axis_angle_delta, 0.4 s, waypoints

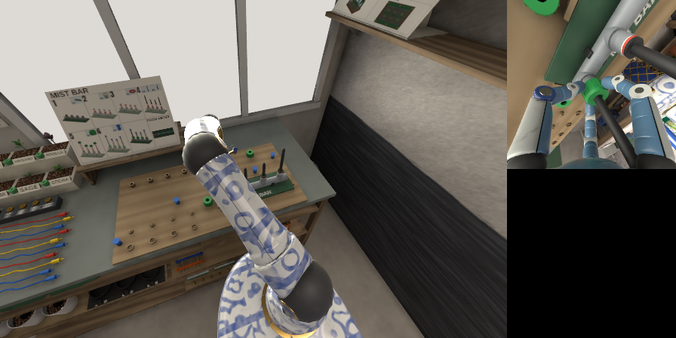R 518 63 853, -44 -4 -90, -89 -7 44, 33, tips 0 -19 145, 25 11 147, -25 12 147. Base. Camera 14 124 1514, 62 -22 -75, -34 -94 0

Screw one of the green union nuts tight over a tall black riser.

position: -0.2 0.4 0.0; rotation: 0.00 0.00 1.00 27.9; gripper: 4.2; thumb: 0.0 -0.7 0.1; index: 0.4 0.4 0.0; middle: -0.5 0.3 0.0
base: 0.0 0.0 0.0
